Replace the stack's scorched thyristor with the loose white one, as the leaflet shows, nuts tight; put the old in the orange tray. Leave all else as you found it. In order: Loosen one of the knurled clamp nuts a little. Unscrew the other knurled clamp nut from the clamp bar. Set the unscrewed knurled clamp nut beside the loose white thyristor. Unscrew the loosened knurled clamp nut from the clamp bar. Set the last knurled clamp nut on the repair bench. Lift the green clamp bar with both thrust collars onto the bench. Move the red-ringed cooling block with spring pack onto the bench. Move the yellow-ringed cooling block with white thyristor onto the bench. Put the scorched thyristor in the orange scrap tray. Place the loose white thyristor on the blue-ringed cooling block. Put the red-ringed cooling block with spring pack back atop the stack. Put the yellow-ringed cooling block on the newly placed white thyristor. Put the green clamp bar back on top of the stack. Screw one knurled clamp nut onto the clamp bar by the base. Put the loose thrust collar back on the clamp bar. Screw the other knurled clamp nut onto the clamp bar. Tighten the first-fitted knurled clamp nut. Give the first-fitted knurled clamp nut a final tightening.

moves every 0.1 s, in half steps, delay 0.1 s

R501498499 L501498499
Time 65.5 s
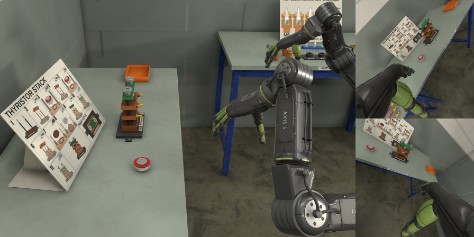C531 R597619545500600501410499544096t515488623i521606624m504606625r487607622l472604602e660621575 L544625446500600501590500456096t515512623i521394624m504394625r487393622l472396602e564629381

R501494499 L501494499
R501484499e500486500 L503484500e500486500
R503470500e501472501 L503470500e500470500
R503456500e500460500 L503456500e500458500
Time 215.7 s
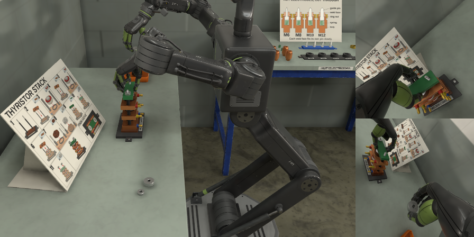C531 R457631624496600505421500439026t514525624i520567626m505565625r488559622l473561610e531603688 L457644554501600498600499500029t516475624i525431625m508431625r490457556l478459551e486584478

L501498499t504468488i497517495m498516494
Lt501489498i499506499m499506499
Lt500501500i500499500m500499500
L503500497t500503500i500497500m501497500
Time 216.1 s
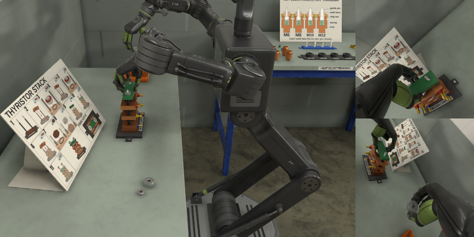C531 R457631624495600505421500439026t515525625i520567626m505565625r488559622l473561610e531603688 L457644554501600498600499500032t516477625i525430626m508430626r490457556l478459551e486584478

Lt500504500i500495500m501495500
Lt500509500i499490500m499490500r500502504l500501502
Lt499507500i499493500m498493500r500501503l501502505
L500496497t499503500i499498500m498498500r500502507l500501504
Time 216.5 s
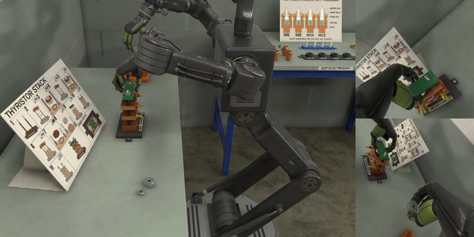C531 R457631624496600505421500439026t515525625i520567626m505565625r488559622l473561610e530603688 L457645554502600498600498500048t516485625i525421626m508421626r490458559l478460553e486584478

L500490497r500500504
L501482499r500500504l500500502e506486500
L503470497t500499500r500500502
L504460493r500500502
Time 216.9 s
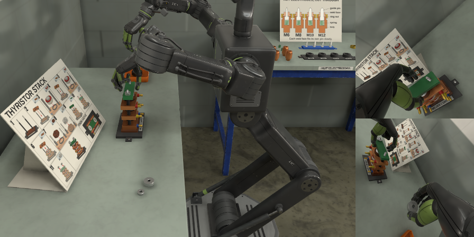C531 R457631624496600505421500439026t515525625i520567626m505565625r488559622l473561610e530603688 L457641554502600498600498500047t515484625i524422626m507423626r490459563l478460557e487582478

L508446473l500500502
L513440447r500500502
L516458418r500501501
L519482399r500501501l501500501e552508409
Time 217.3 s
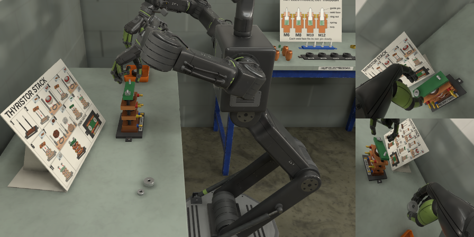C531 R457631625496600505421500439026t515525625i520567626m505565625r488559622l473561610e530603688 L458631546501600498600499500046t515484625i524422626m507423626r490459565l478460559e491579472

L522498393501498499500e560518404
L524500394e566526407
L522498393e573534408
L522498393500500500500e581538414
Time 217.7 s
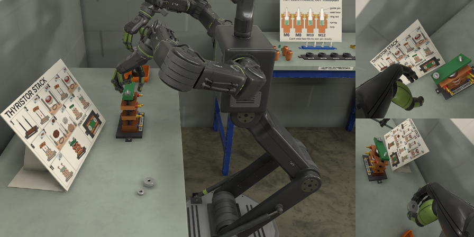C531 R457631624495600505421500439026t515525625i520567626m505565625r488559622l473561610e531603688 L463631521501600499600499501046t515484625i524422626m507423626r490460566l479460559e508584447

L522498393
Rm500493498 L522500396500498500500
L522500393
L522502393
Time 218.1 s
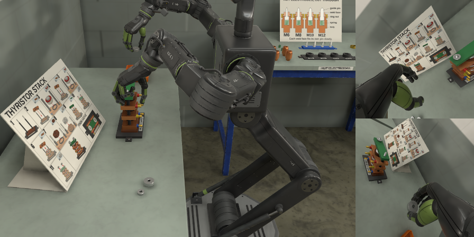C531 R457631624495600505421500439026t515525625i520567626m504565625r488559622l473561610e530603688 L467631498501600499600499502046t515484625i524422626m507423626r490460566l479460559e527595431

L522510396501500501500
L521520397
L519532401500498500500
L518544408
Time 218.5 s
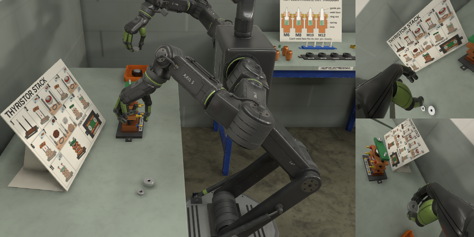C531 R457631624495600505421500439025t515525625i520567626m504565626r488559622l473561610e530603688 L471634478500600500600500502046t515484625i524422626m507423626r490460566l479460559e543605425

L516562418
L516576430499500501500
L511586445e562540507
L509594458e552528505
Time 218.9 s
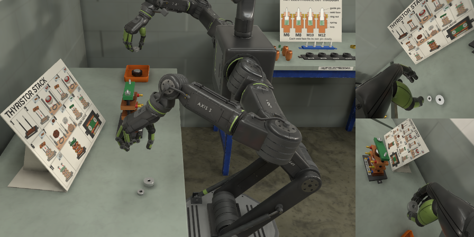C531 R457631624495600505421500439025t515525625i520567626m504565626r488559622l473561610e530603688 L474651460500600499600500503046t515484625i524422626m507423626r490460566l479460559e564617424

L506598475501498501500e534514506
L506596486e523504503
L503576494e507500502
L501554499
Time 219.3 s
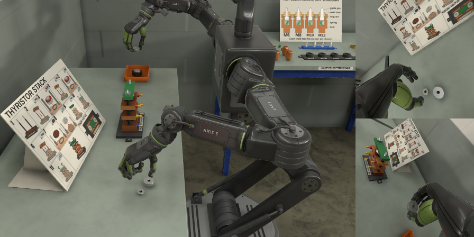C531 R457631624495600506421500439025t515525625i520567626m504565626r488559622l473561610e530603688 L475671456500600500600500504046t515484625i524422626m507423626r490460566l479460559e569619425

L500528500
L500508500
hold
hold
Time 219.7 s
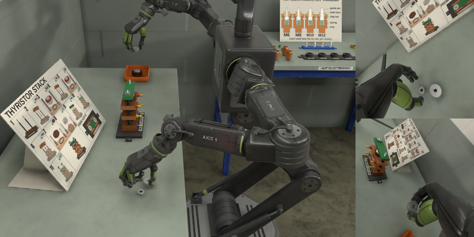C531 R457631624495600506421500439025t515525625i520567626m504565626r488559622l473561610e530603688 L475675456500600500600500504046t515484625i524422626m507423626r490460566l479460559e569619425

Rt502529491i500478492
hold
L499498501
hold
hold
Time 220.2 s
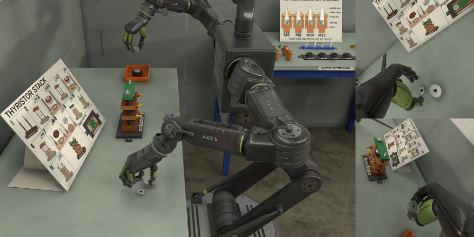C531 R457631624495600506421500439025t514525625i521566626m504565626r488559622l473561610e530603688 L474675456500600500600500504046t515484625i524422626m507423626r490460566l479460559e568619425

hold
Lt499501500i499499500m500501499
Lt500506501i498492501m499510495
Rt504529490 Lt499516501i495482501m498523480
Lt500524499i494476498m499529463
Lt500522498i493481497m501522461
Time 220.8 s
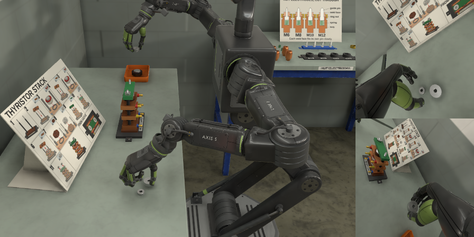C531 R457631624495600506421500439025t514525625i521566626m504565626r488559622l473561610e530603688 L474675456500600500600500504055t515495626i521409627m505441612r490460566l479460559e568619425

Lm501510471
hold
Lm500501494
hold
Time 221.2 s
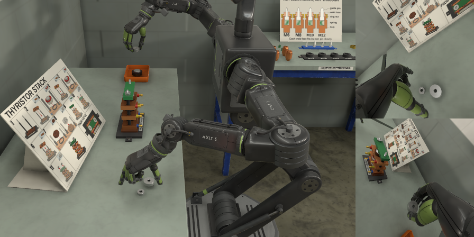C531 R457631624495600506421500439025t514526625i521566626m504565626r488559622l473561610e530603688 L474675456500600500600500504071t515512623i515394624m506457576r490460566l479460559e568619425

L500500500t500489502i500511502
L500502500500502500500t500484501
L500504500t500485499i500514499
Rt505529490 Lt500490494i500511492
